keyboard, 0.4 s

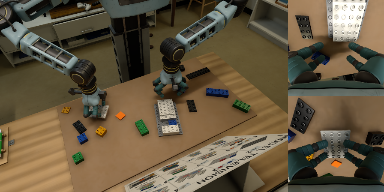R -229 649 489, 0 100 0, 15 0 99, 30, tips 19 -23 109, 19 23 109, -19 29 113, -19 -29 113. L 81 620 553, 1 100 -1, -100 1 -9, 53, tips 19 35 118, 19 -35 117, -19 -36 118, -19 35 118. Base. Camera 682, -4 75 66, 100 5 0

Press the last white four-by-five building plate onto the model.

R> f11 middle 0 -2 -3 ring 0 2 -2
